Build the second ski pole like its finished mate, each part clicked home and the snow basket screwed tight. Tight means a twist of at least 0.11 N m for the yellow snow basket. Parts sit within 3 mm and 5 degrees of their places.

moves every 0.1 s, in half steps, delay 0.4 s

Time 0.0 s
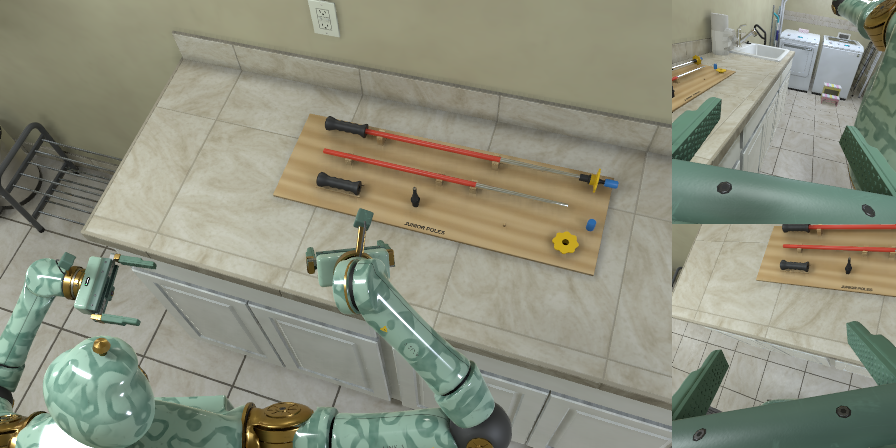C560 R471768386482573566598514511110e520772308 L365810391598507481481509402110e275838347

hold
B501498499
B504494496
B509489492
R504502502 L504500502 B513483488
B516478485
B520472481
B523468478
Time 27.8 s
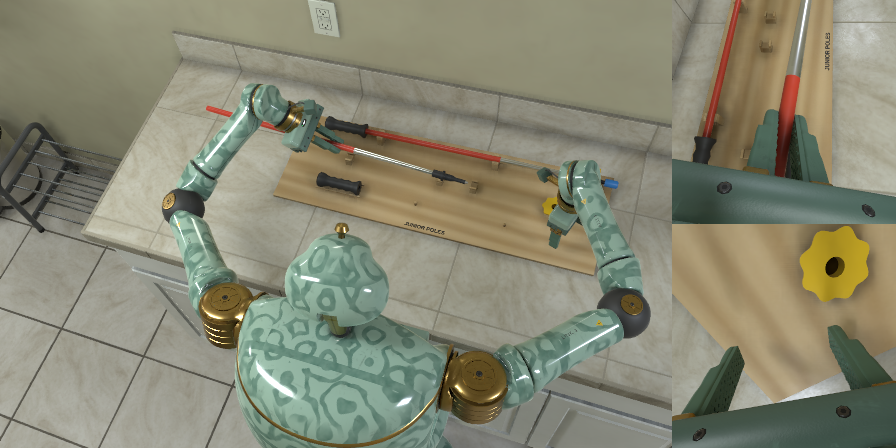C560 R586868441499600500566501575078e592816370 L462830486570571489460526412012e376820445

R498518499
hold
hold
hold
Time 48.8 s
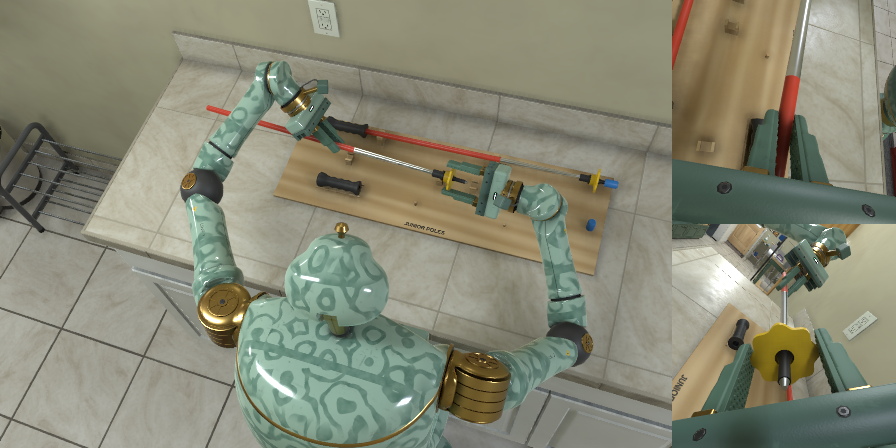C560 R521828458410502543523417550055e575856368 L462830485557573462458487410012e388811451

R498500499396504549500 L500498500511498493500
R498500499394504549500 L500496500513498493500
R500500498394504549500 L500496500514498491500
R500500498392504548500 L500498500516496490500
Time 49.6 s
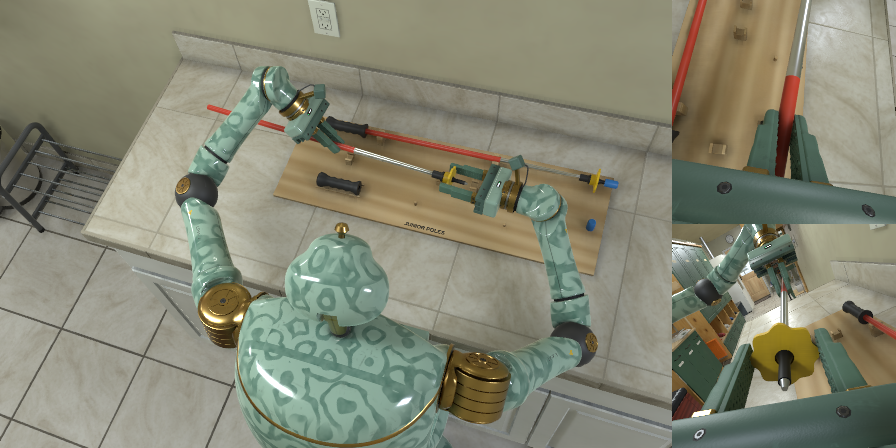C560 R521828458410501543542532585056e577854368 L462831485561574470457499410012e384814450

R500500500394504546500 L500498500522496489500
R500500498394504546500 L500496500522498489500
R500500498394504546500 L500496500524498488500
R499500496394504546500 L500498500524498488500e478524485
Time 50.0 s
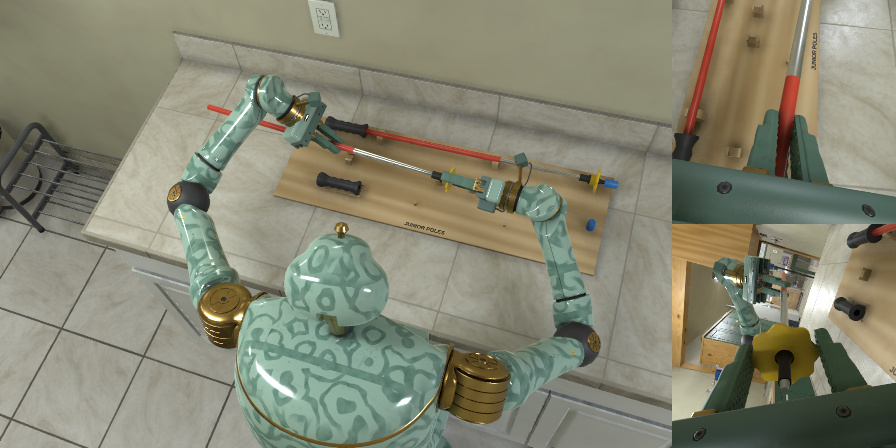C560 R521828458410502543517593533055e578853367 L462831485566573481458515411012e379817447

R497500497392502546500 L500498500522498489500
R498500499392502548500 L499498502521498491500
R500500498394502547500 L500498502519498492500
R500500498393502550500 L500500500519498492500
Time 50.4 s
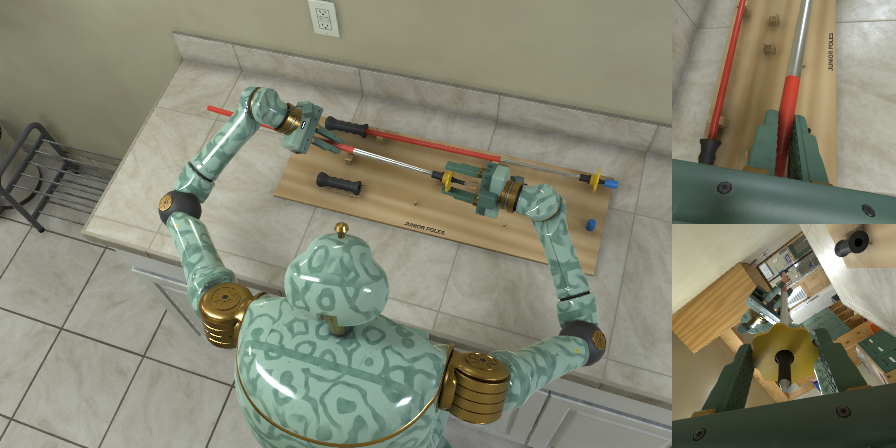C560 R521828458410502543481589458056e581850367 L462830486572569494460533414012e373821444

R500498498394502549500 L500498500517498492500
R500498498396502549500e506486501 L500498500513498493500
R500498498394502549500 L500498500511500495500
R500498498398502548500 L498498499509500496500
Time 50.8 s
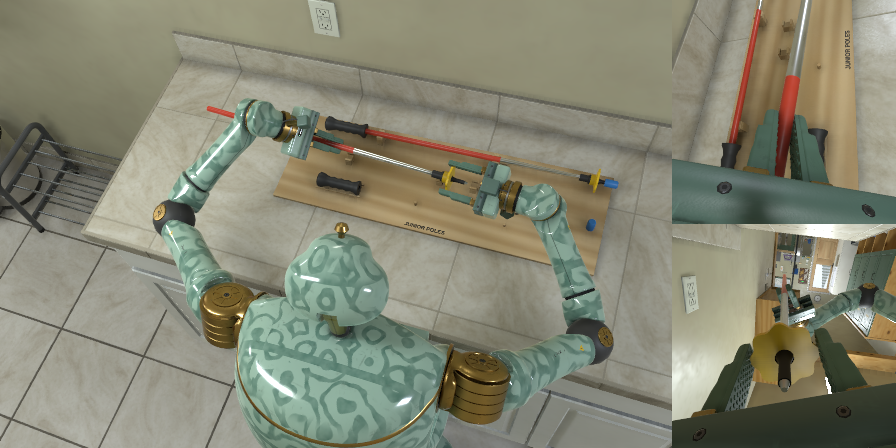C560 R521828458410503544458522412055e583846366 L462830486577564504464549420012e369825441

R500498500413502541500 L500500498505500497500
R500498500435502530500 L500498500504500499500
R502498500463502519500
L500498498
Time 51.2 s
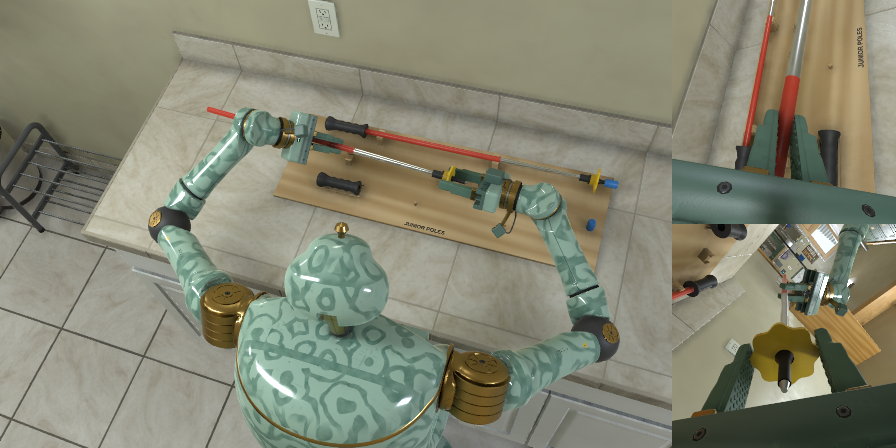C560 R520828458410503543464441428055e585843366 L462830486580559511467559426012e366826438

hold
hold
R500498498500500500518
hold
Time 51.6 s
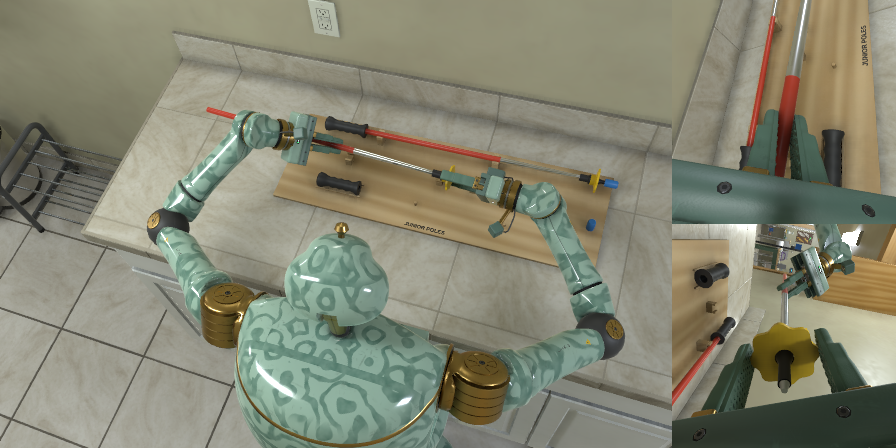C560 R520828458409502542482408466055e587840366 L462830486581558513468561427012e366827438

L500498498502500500500
hold
R501500498504500499500
R515500492521500491500
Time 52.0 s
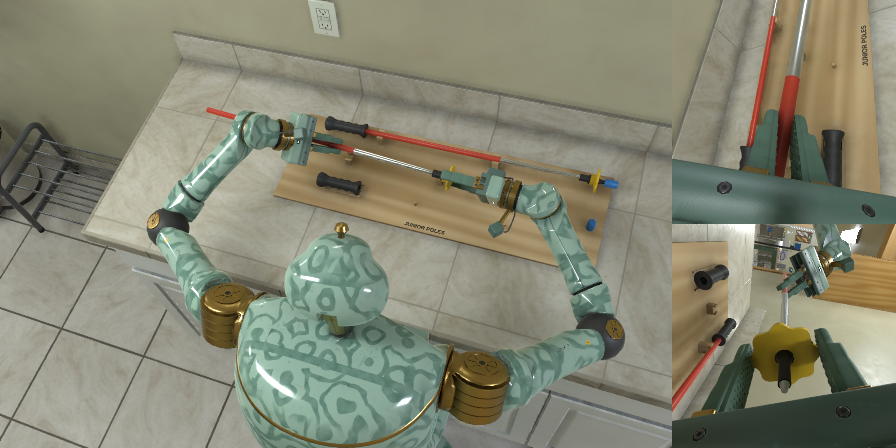C560 R520828458409502542482408466058e587840366 L462830486581558513468561428012e365827437

R530498487542500480500
R544498477568498468500
R555498471589496459460
R552498467598496454500
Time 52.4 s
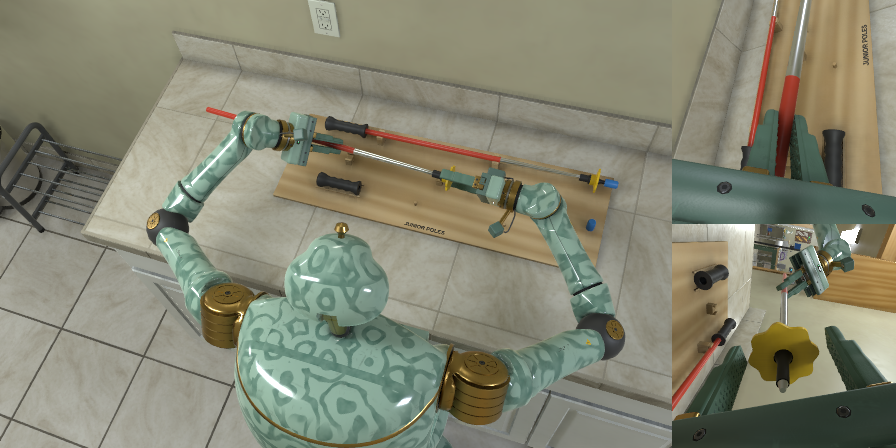C560 R520828458409502542482408465073e587840366 L462830486581557513468562428012e365827437

R539498466600496452500e505514468 L499498502
R524500463601494448500e503514470 L497498515495500503500
R514500464600494446500 L495498532487498505500
R515502466598494446500 L494498545481496508500
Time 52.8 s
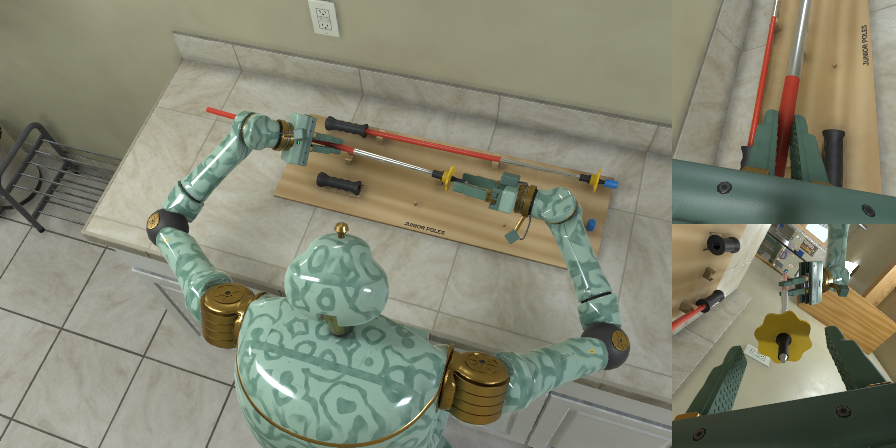C560 R529828454410503542465439429071e589841360 L462830486581557513468562428012e365827437

R523506466596492447500 L493498551480494511500
R549512464593488443500 L494496555478492511500
R581520467583484442500 L494496555478492511500
R600524472567482445500 L492496555478494511500
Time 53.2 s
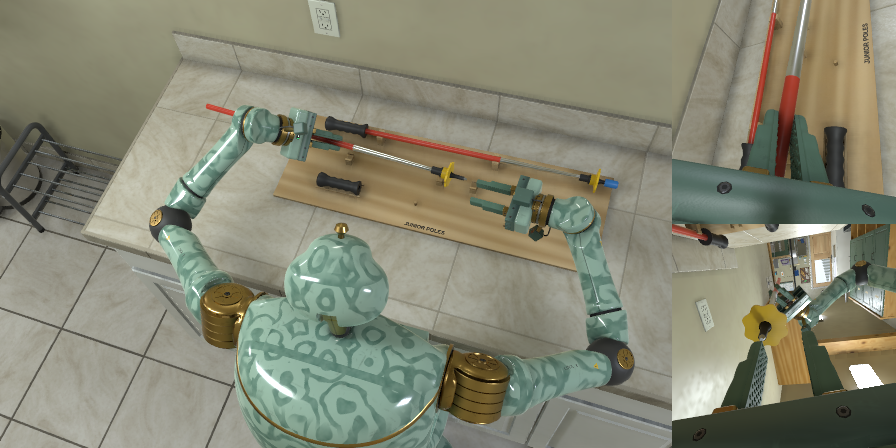C560 R536828446410506542459518411033e590843354 L462830490580560511467557425012e368826440

R609524476554484450500 L492498555480494511500
R610526480545484455500 L494498546481494508500
R611526482539484458500 L496496534487494507500
R611526484537486458500 L496496517493496504500
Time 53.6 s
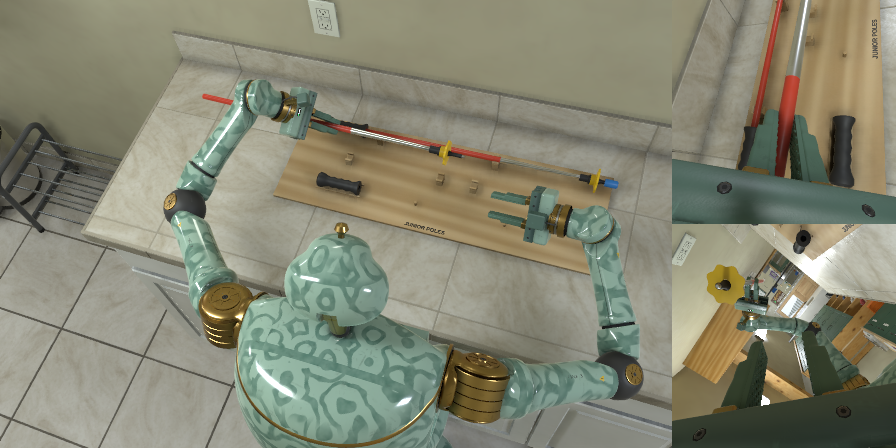C560 R546831439411516542488582443033e593841346 L460830501574567504467542415012e378820446

R613526484537486458500
R615524483537486456500 L498498500
R616524485537486456500
R616528487539484454500
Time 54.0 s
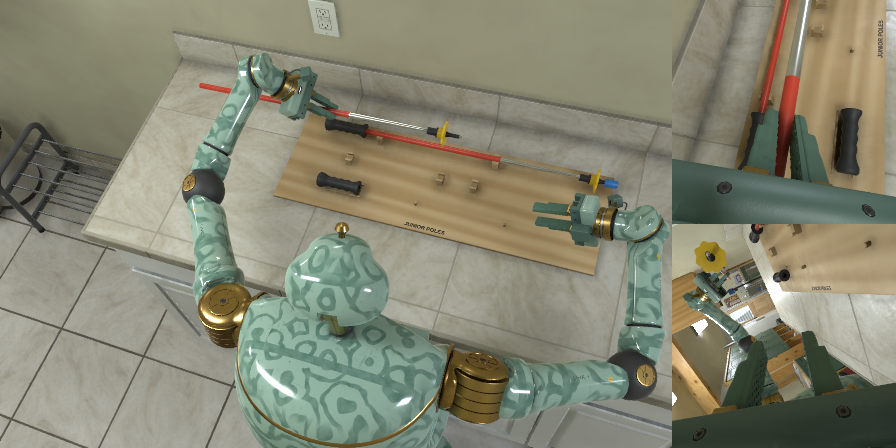C560 R569836435414531540523594477033e596834345 L459829511570572496467527410012e390812451

R611534492542482451500
R599544501550474441500
R577556515555466429500
R528568532552458426500
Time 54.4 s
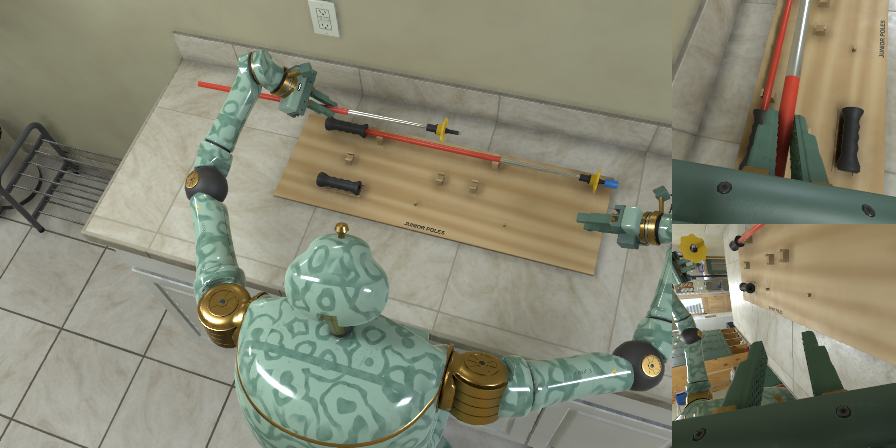C560 R594842431422545543553585506033e598826347 L459829512569572496468526409012e391811452

R479572544542458433500
R461558542530464446500
R466536531522476464500
R481518517512488481500 L500498498
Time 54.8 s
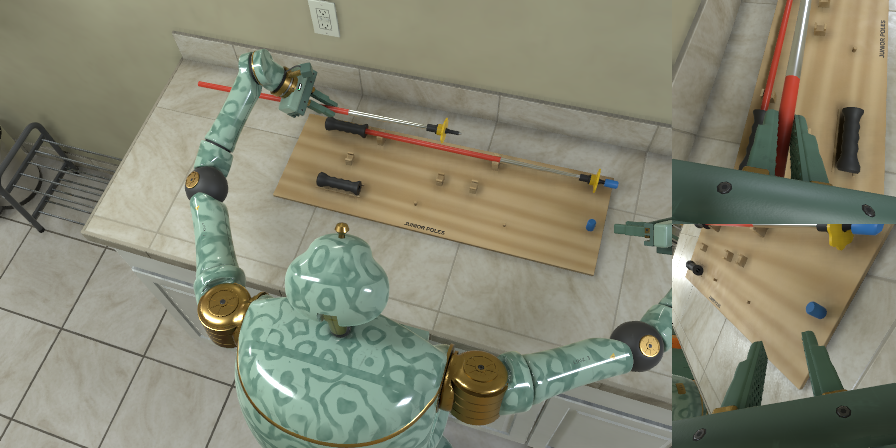C560 R614851431436559549577547544033e597822355 L459829512569572496468526409012e391811452

hold
hold
hold
R491512506
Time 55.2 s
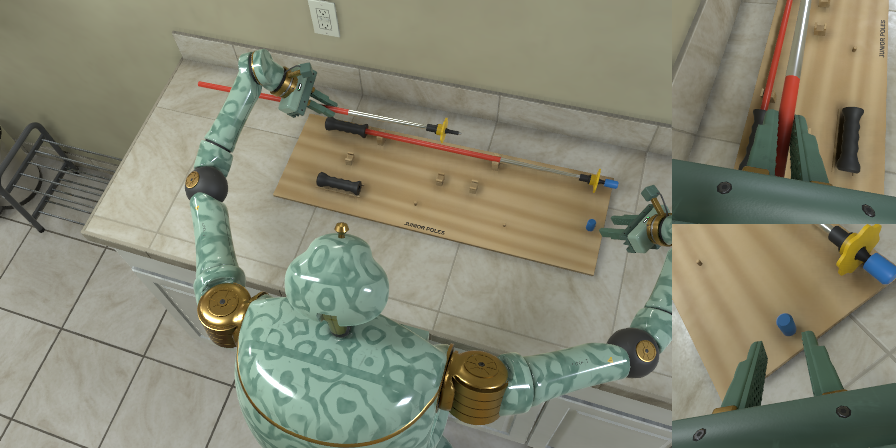C560 R609863439449570550572503569033e596827352 L459829512569572496468526409012e391811452

R485524514
R480528519
R480528519
R479526517
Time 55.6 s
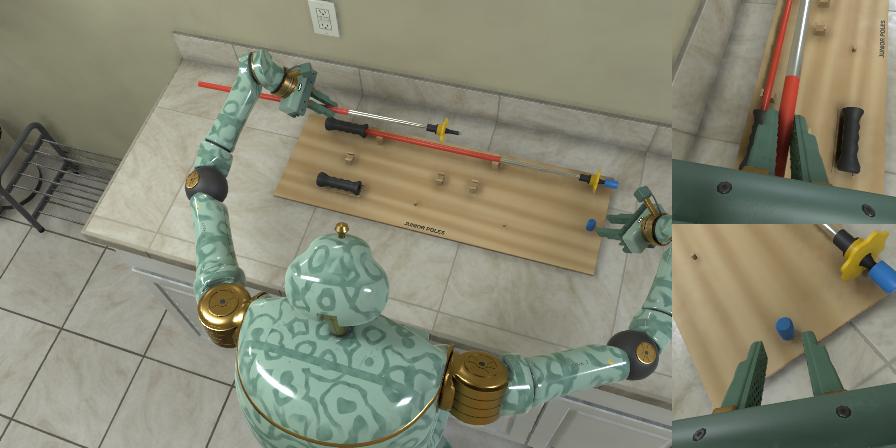C560 R609864440450571550571500570033e596828352 L459829512569572496468526409012e391811452

R481522515
R490512509
hold
hold
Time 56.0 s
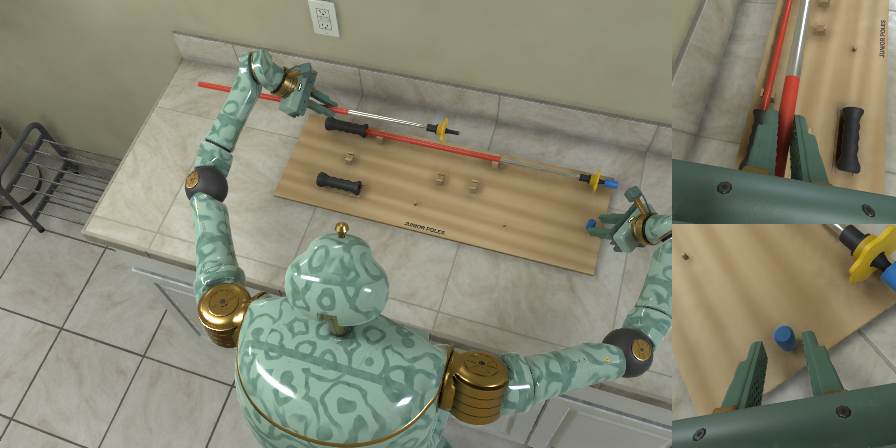C560 R605870444450571550571500570033e595831354 L459829512569572496468526409012e391811452

hold
R500498500500500500466
hold
hold
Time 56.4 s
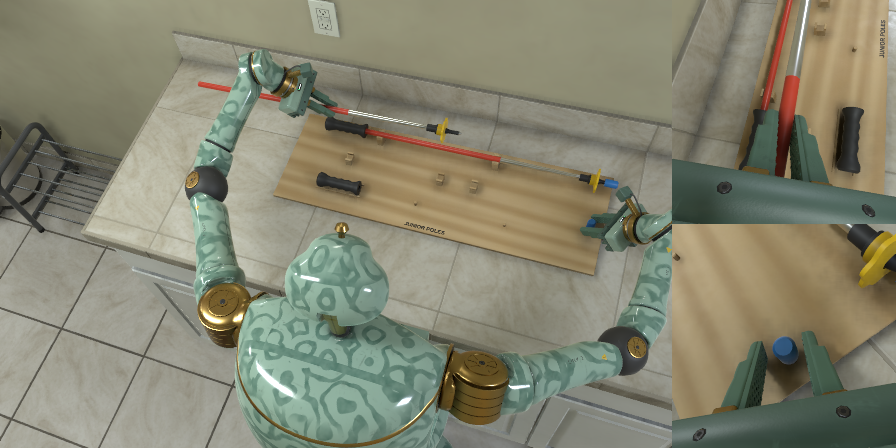C560 R603873446450571550571500570033e594833356 L459829512569572496468526409012e391811452

hold
R505490495
R512472489
R525456482494510512500
R539448472484526528500
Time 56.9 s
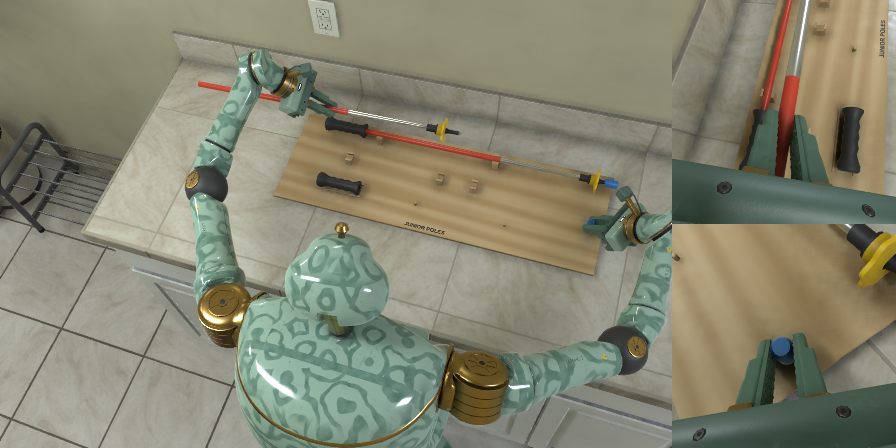C560 R603873446450571550571500570018e594833356 L459829512569572496468526409012e391811452

R552448467474540545500
R557452464466550557500
R539452474462556564500
R509452494461558563500
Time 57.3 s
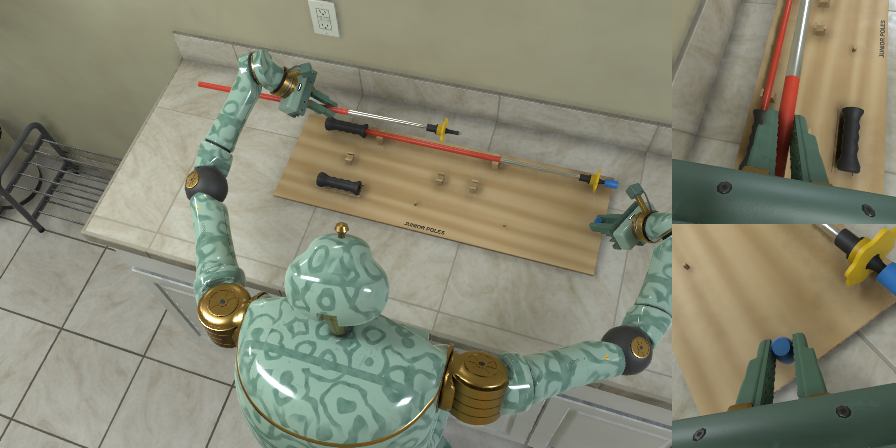C560 R607867444449569551575507566018e595830355 L459829512569572496468526409012e391811452

R473454517464552558500
R438460535472540548500
R416464546478534538500e497538472
R409466550481530533500e493540481
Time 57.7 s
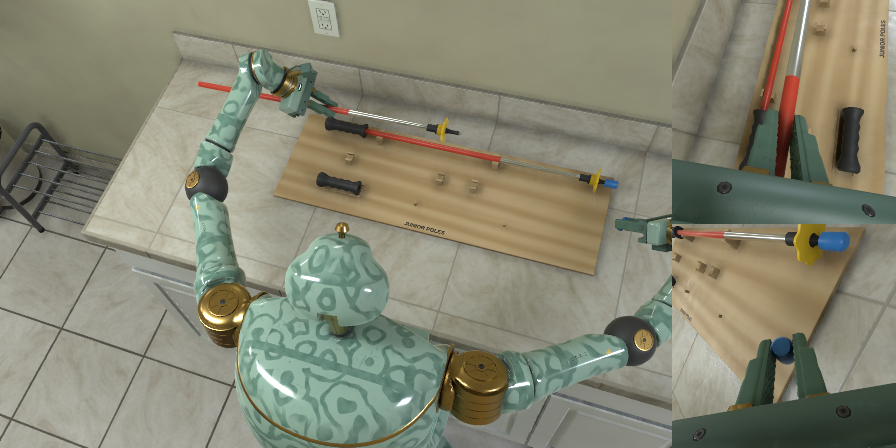C560 R616856438441558555579554528018e596824358 L459829512569572496468526409012e391811452

R409466550483528533500
R411468552483528533500
R409468552483528531500
R411468552483528531500
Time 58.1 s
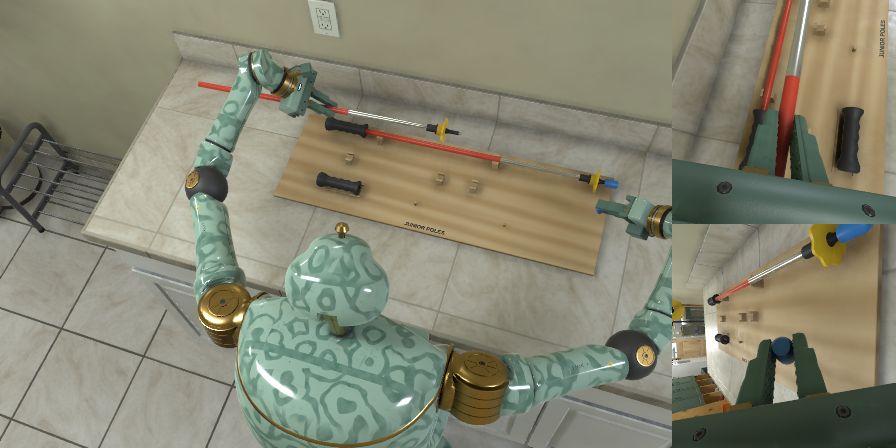C560 R603848446440551562560579494018e596829353 L459829512569572496468526409012e391811452

R411470552483528531500
R411470552483528531500
R411468552483528533500
R413468549481528531500
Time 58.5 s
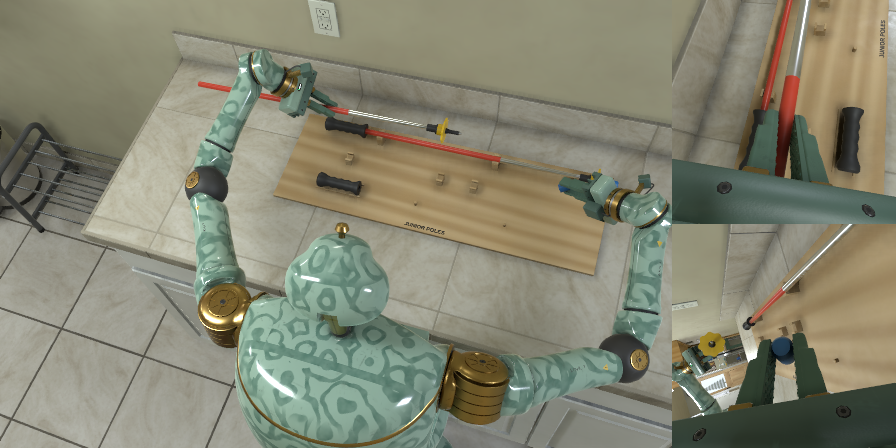C560 R584841457442545568537589473018e594835353 L459829512569572496468526409012e391811452

R415470549483526531500e471512552
R413470549484526528500e466512555
R419476548487522524500
R424482545492514516500
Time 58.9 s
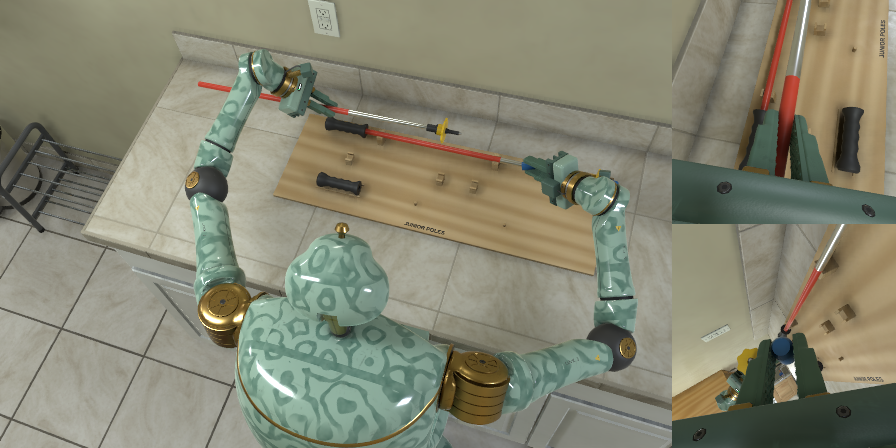C560 R565835468446542573509589456018e591838360 L459829512569572496468526409012e391811452

R438492535496506509500
R453496527
R469498516
R485498506
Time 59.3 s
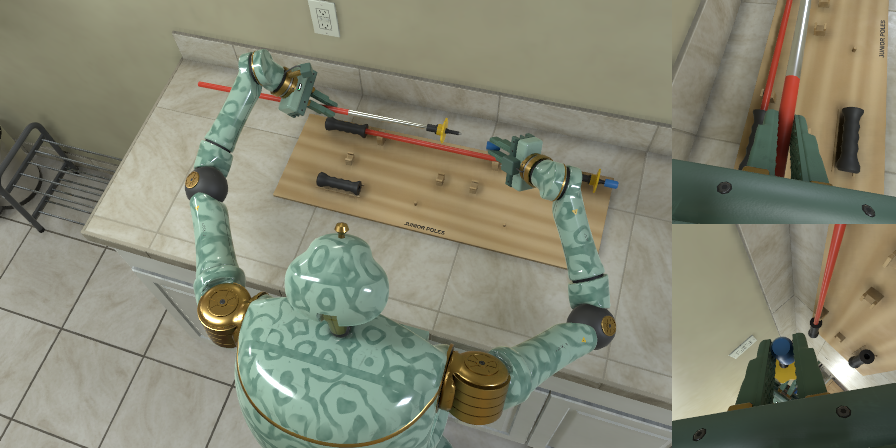C560 R547830479451540577484583447018e584840372 L459829512569572496468526409012e391811452

hold
hold
hold
R498500500
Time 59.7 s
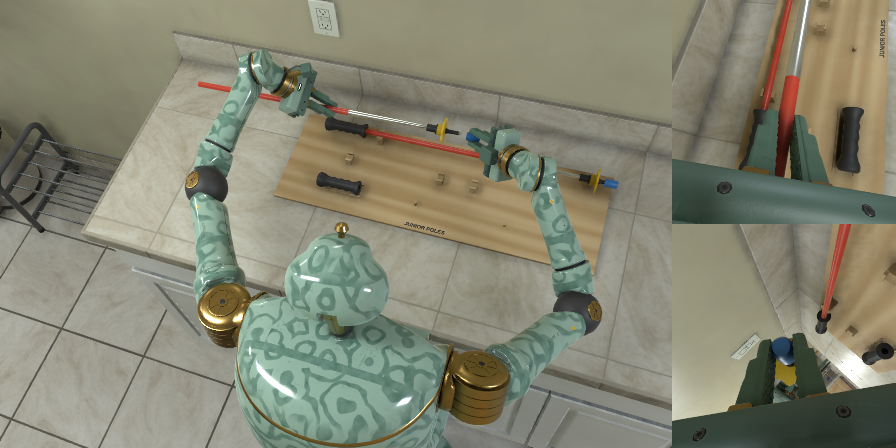C560 R538829485451540578481582446018e579840379 L459829512569572496468526409012e391811452

R494498501
R490496502500498502500
R488496503
R488496503
R488498503500500502500
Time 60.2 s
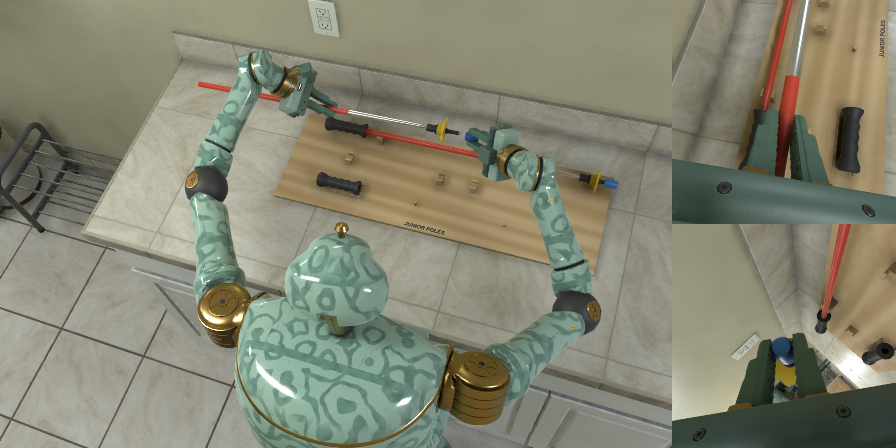C560 R537829485451540578481582446018e578840379 L459829512569572496468526409012e391811452

R490498502
R488498501
R486498501
R501498498 L501498498
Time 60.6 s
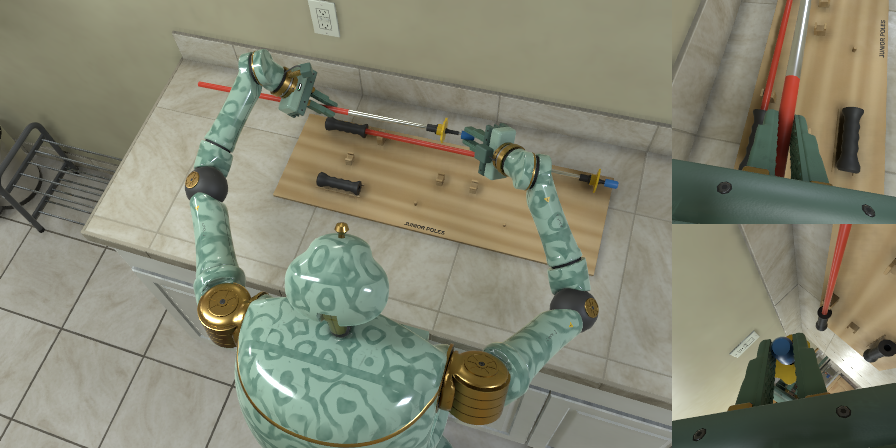C560 R535829486450539577481582446018e577840381 L459829512569572496468526409012e391811452

hold
hold
hold
hold
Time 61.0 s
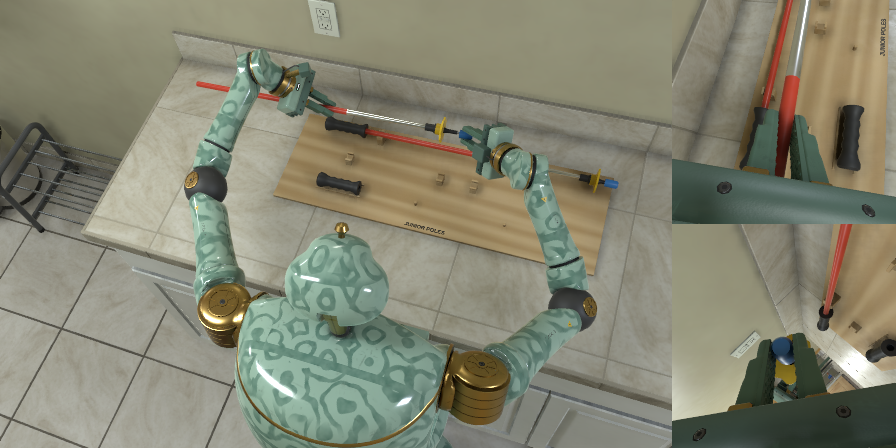C560 R534829486450539578480582446018e577840381 L458829512569572496468526409012e391811451

hold
R507500494
R513500493
R511498493
hold
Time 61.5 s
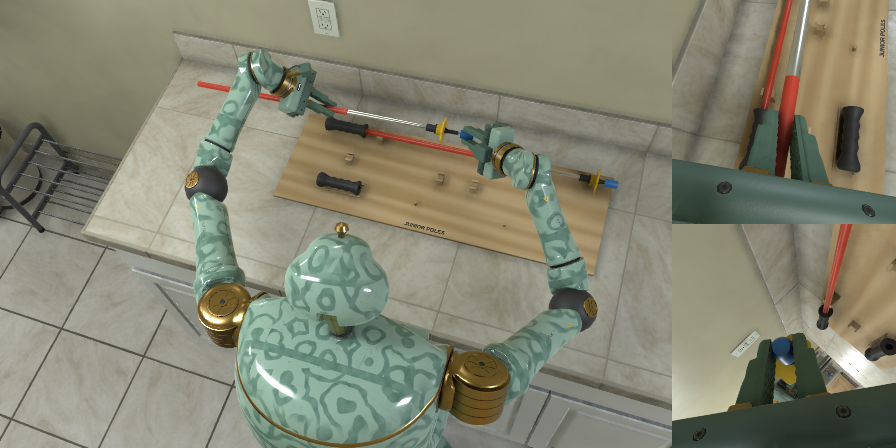C560 R535829486450539577480582446018e577840381 L459829512569572496468526409012e391811452

hold
hold
R498498500
R494498501
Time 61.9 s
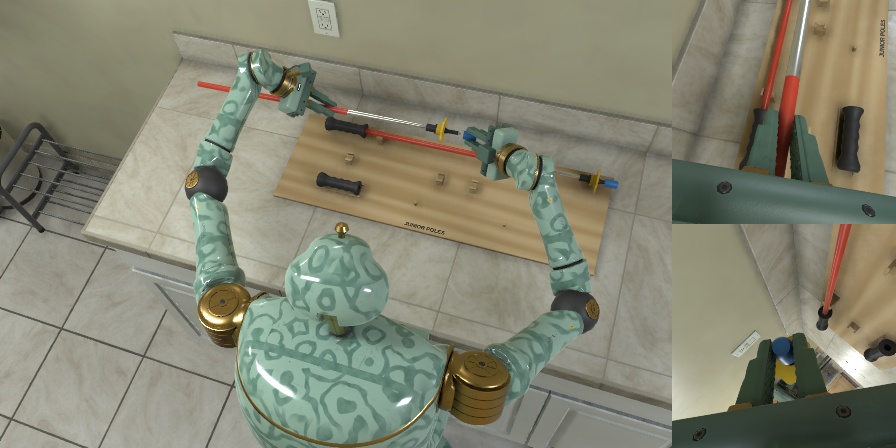C560 R537829485450539577480582446018e578840380 L459829512569572496468526409012e391811452

R491500504500498500500
R489500505
R488498503
R490498500
R490498500
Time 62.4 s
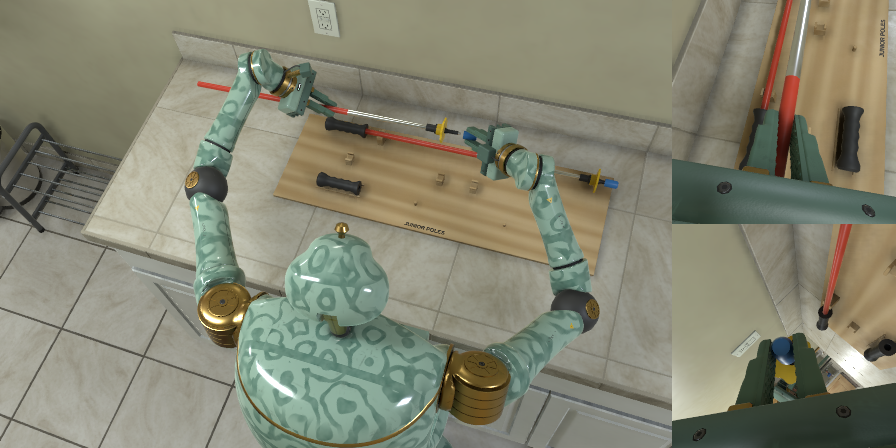C560 R536829486450539577480582446018e577840380 L459829512569572496468526409012e391811452

R490498502
R492498502
L500498500500498500500
R498498499
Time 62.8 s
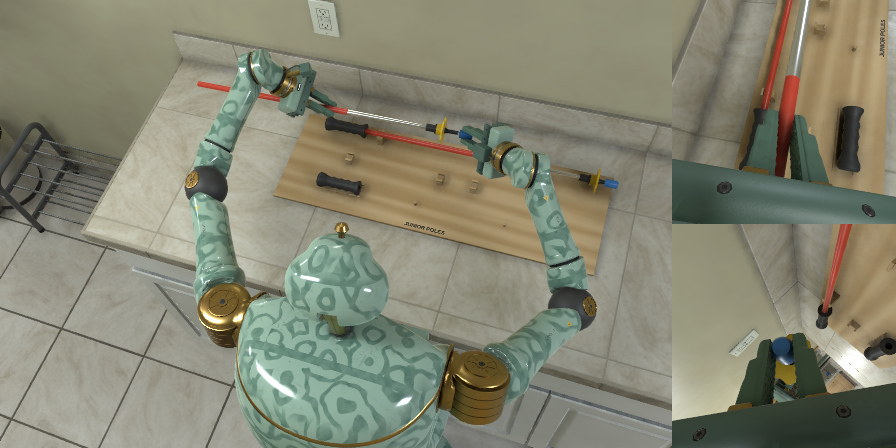C560 R534829487449539577481582446018e576840382 L458829512569572496468526409012e391811452

hold
hold
R488498503
R479498505
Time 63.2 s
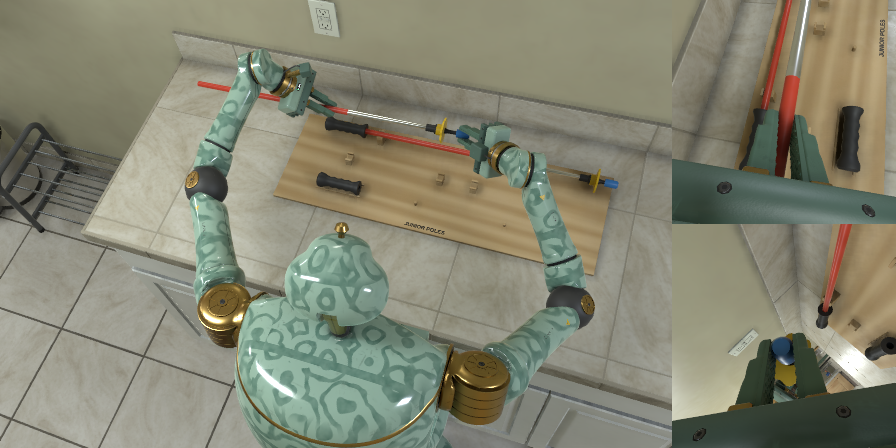C560 R533829487449539577481582446018e576840382 L459829512569572496468526409012e391811452

R477498505 L503498497
R482498504 L509500496
R482498502 L517498492
R480498503 L521498491
R478500501 L521498491
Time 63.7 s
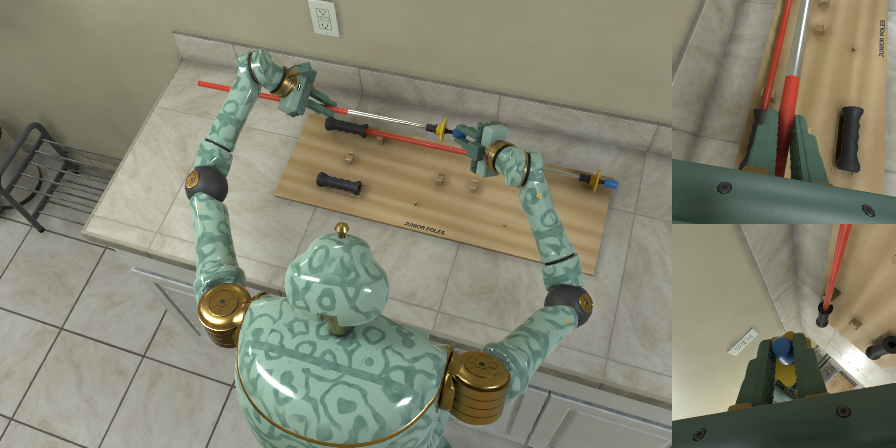C560 R530829488449539577481582446018e575840384 L459829512569572496468526409012e391811452

hold
hold
hold
R485500499 L513500495
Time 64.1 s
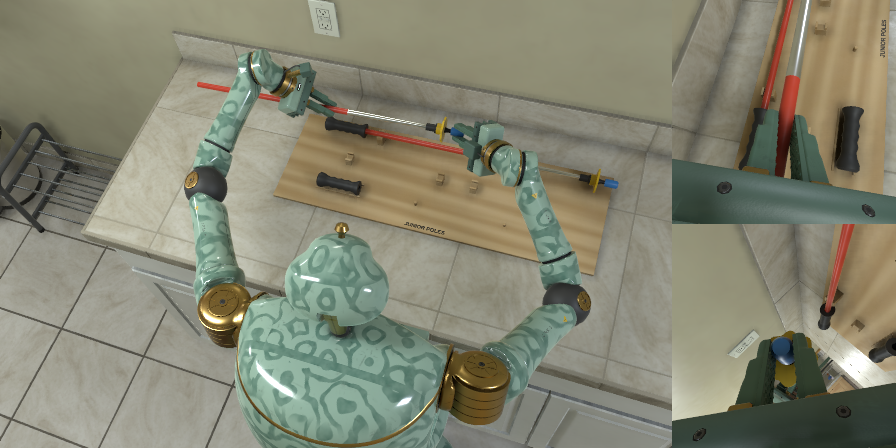C560 R530829489451539578480582446018e574840384 L459829512569572497469526409012e391811451

R491500496 L505500497
R497500497 L502500500
R501500496 L498500500
R503500497 L496498501
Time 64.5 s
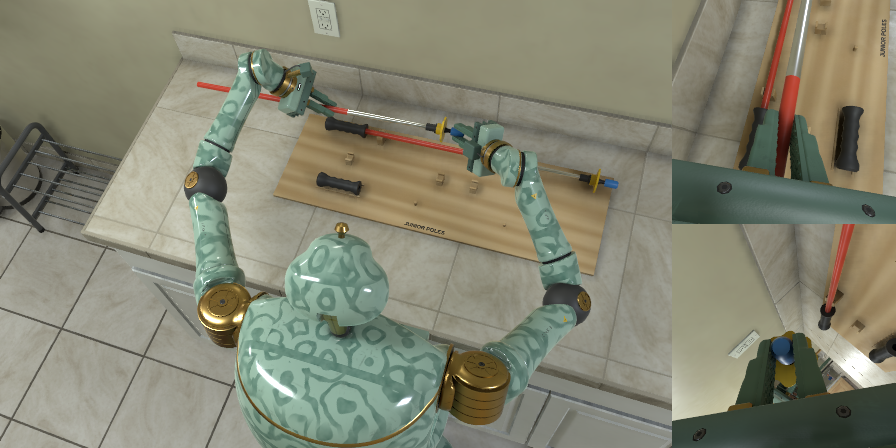C560 R530829489451539578480582446018e574840384 L458829512569572497468526409012e390811451

hold
hold
hold
R500498498
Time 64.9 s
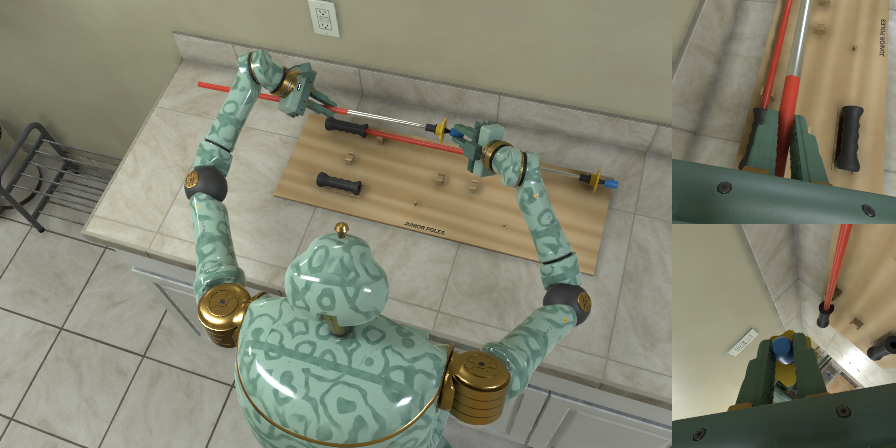C560 R530829488450539577480582446018e574840384 L458829512569572496468526409012e391811452

hold
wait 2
R500498498
hold
hold
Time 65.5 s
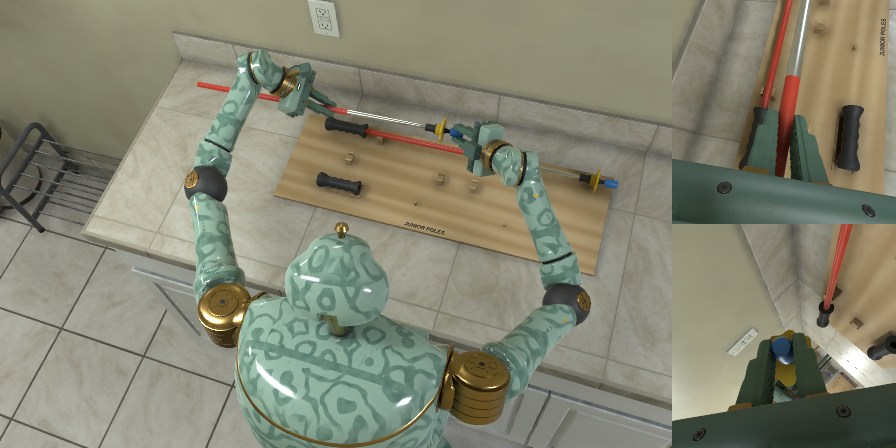C560 R530829488449539577481582446018e574840384 L458829512569572496468526409012e391811452

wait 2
R501500498500500500512
hold
R500498498
hold
R504492491500500500504
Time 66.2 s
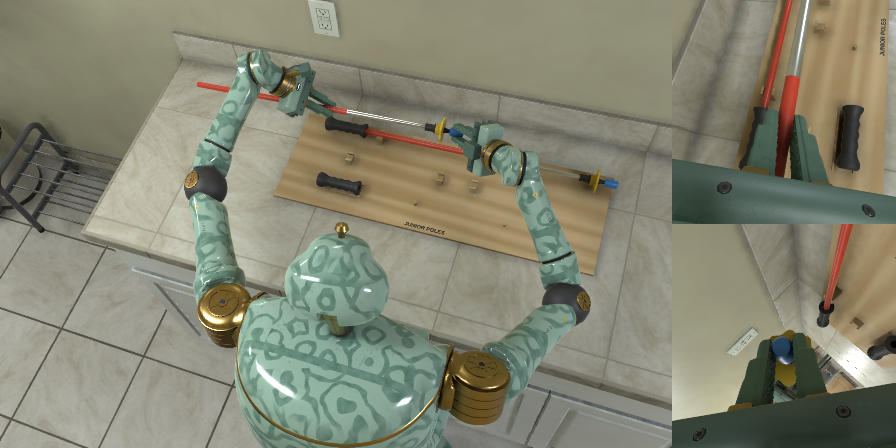C560 R529829488449539577481582446018e574840384 L458829512569572496468526409012e391811452

R517480476
R529466458502498500500 L505508495
R540452441503494497500 L510524489
R539456437511486487500 L521546483498502500500
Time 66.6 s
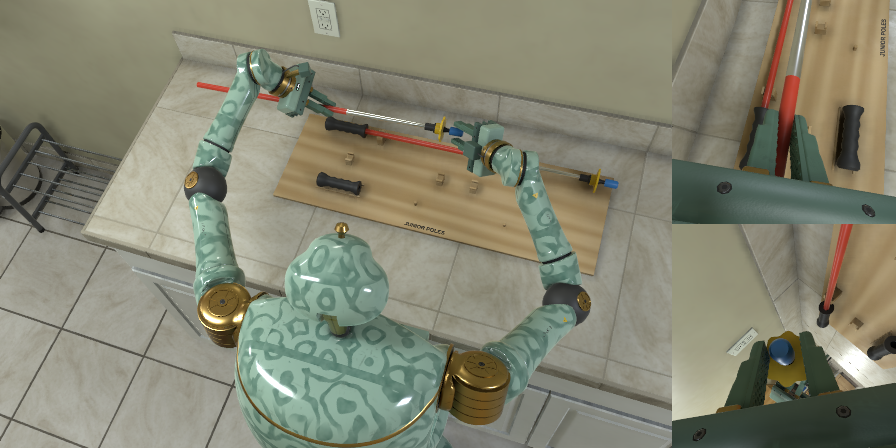C560 R530829488449539577481582446034e574840384 L458829512569572496468526409012e390811451

R529476442522472472500 L535566473496502499500
R521496450530462462500 L554568467496502499500
R519506457534458459500 L571558463
R515508459534458459500 L585544461498502500500
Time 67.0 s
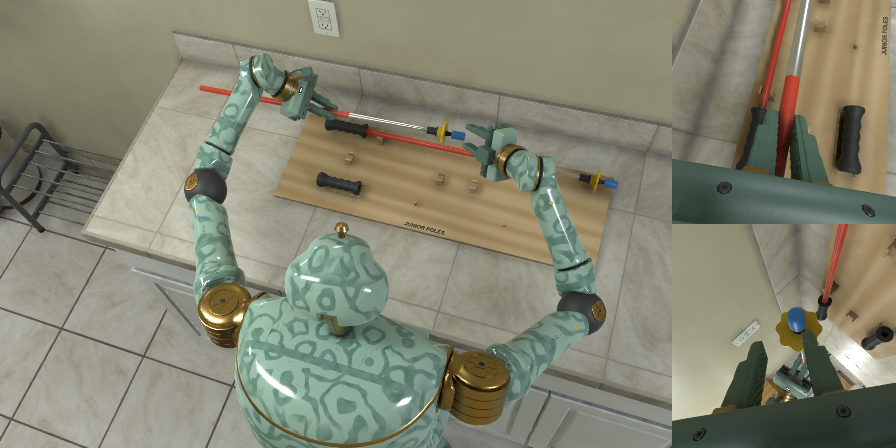C560 R536821479448538577484584447034e580838379 L459833511569572496468526409012e390813451

R515510459534458459500 L589534461
R516512461534458459500 L592526462
R516514461534458459500 L594520462500502498500
R516512461536458459500 L594520462
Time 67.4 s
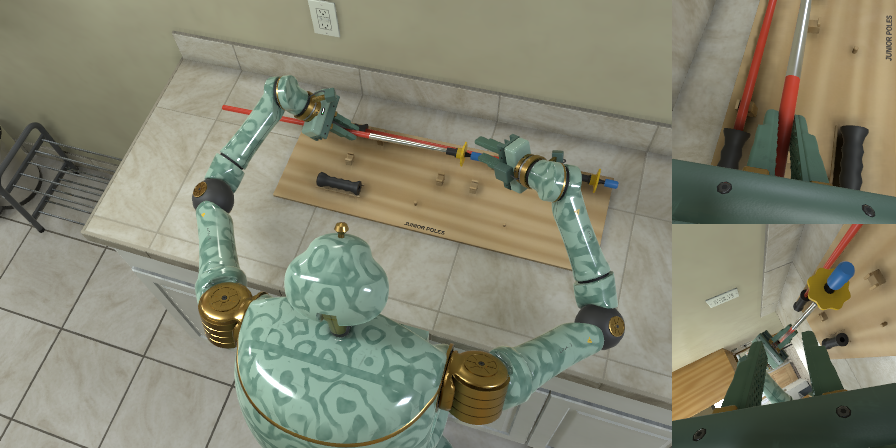C560 R541820469439538570520592468034e587836370 L472847505569572494467523408012e392822451

R515512459536460459500 L594522464
R515512459534460459500 L594522464
R516512461533458457500 L594520462
R518512461534458459500 L594518462e573514489
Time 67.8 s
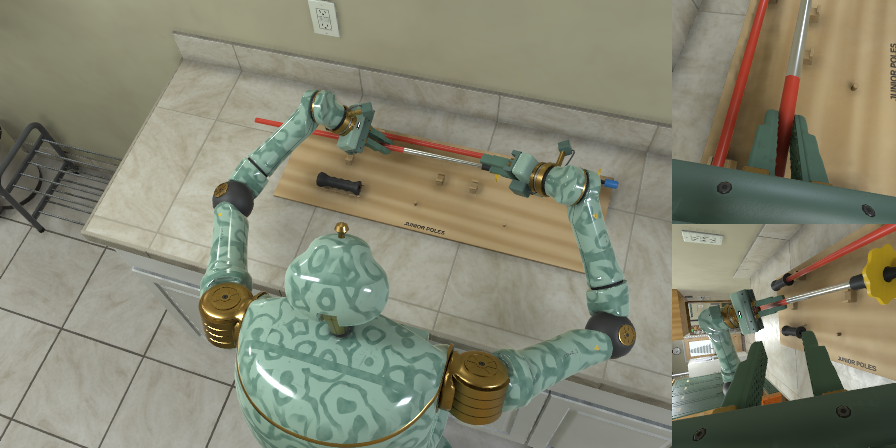C560 R544823460431541560552585502034e590834365 L492853497569572492466522409012e402826451

R518514461534458459500 L594520464
R519514461534460459500 L584522466
R519512461533460457500 L566522474
R518512463534458459500 L541522484
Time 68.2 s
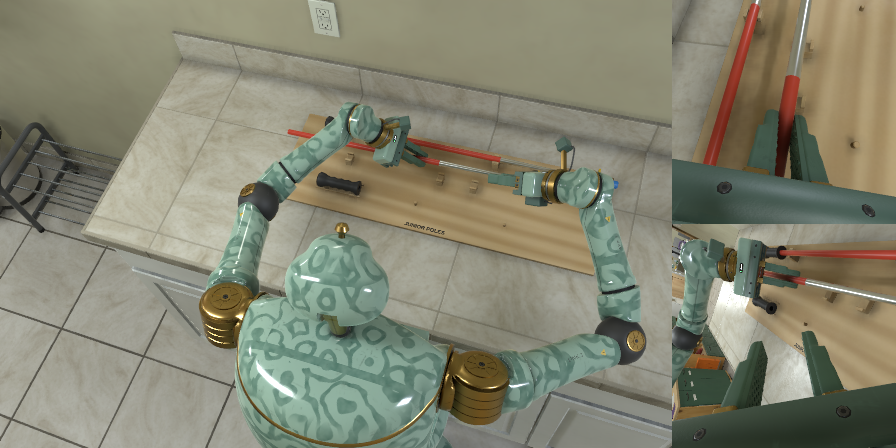C560 R547826452429549550569561539034e593830360 L513858489569572492466522408012e416829451

R518512463534458459500 L522522491
R518512465534460459500 L509522494
R518512465532460460500 L503522495
R515510470527466465500 L500522498
